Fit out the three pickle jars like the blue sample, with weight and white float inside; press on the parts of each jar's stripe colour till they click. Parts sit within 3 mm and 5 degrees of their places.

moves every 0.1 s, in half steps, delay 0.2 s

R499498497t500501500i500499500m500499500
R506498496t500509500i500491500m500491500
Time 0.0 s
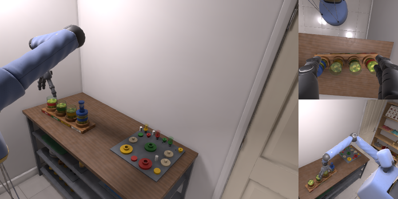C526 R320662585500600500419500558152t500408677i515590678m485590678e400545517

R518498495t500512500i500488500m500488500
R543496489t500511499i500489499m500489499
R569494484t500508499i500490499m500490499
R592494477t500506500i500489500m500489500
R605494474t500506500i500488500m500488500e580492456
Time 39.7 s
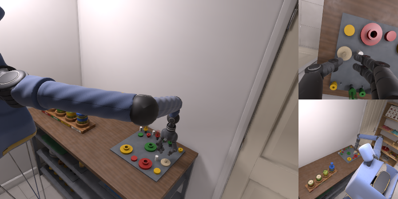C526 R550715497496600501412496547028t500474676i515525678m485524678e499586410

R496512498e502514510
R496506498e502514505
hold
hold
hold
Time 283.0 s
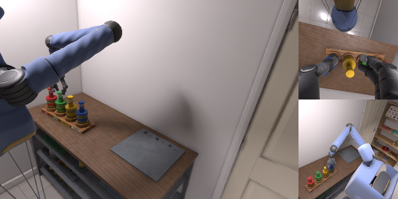C526 R347655575497600501412497547059t500458677i515540678m485540678e447537541

done
